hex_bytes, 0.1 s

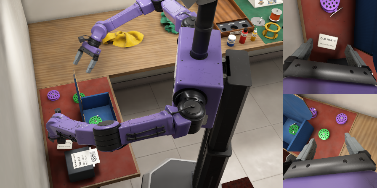R -271 1276 1294, -45 72 -53, -77 0 64, 83. L -315 1355 903, -4 95 31, 100 3 6, 94. Base. Camera 1429, 2 75 66, 100 -3 0

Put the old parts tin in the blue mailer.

8008008008008008001CF8087F9808800800800000800800800
